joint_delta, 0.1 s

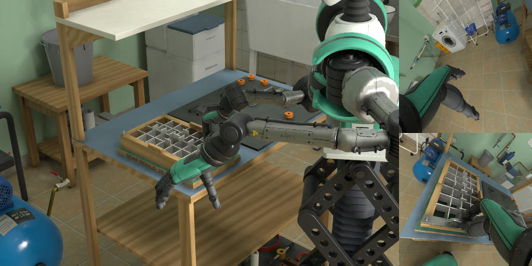R joints 18 18 -47 113 -13 -111 89, 404 -103 901, 3 4 -100, 67 -74 -2, 0, tips 15 42 124, 24 50 125, 6 52 124, -10 43 56, -22 42 51. L joints 88 119 -90 129 82 -50 13, 336 449 1069, 0 0 -100, -100 0 0, 96, tips 15 12 123, 21 -106 124, 4 -106 125, -13 -107 122, -28 -104 102. Torso joints 352. Base. Camera 46 1548 1833, 21 -86 -47, -98 -22 -3

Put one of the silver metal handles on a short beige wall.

R501496498495498501501500t502508497i498494498m499498499r500500500l500500500 B500500500
